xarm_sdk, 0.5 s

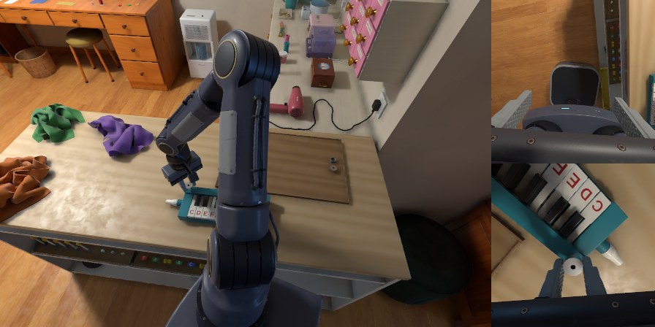R 343 -412 853, 0 0 -100, 46 89 0, 25. L 375 43 1174, 0 0 -100, 0 -100 0, 110. Base. Head -68 52. Camera 0 -72 1535, 23 -57 -79, -93 -37 0
right.set_servo_cartesian([343.3, -412.1, 852.6, 179.9, 0.1, 152.4])
right.set_gripper_position(191)
left.set_servo_cartesian([374.9, 43.0, 1174.4, -179.9, 0.1, 0.0])
left.set_gripper_position(850)
base.move(0.0, 0.0, 0.0)
head.move(-68.2, 51.8)

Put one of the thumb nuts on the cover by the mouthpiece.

right.set_servo_cartesian([345.7, -411.1, 851.7, 179.9, 0.0, 152.4])
right.set_gripper_position(0)
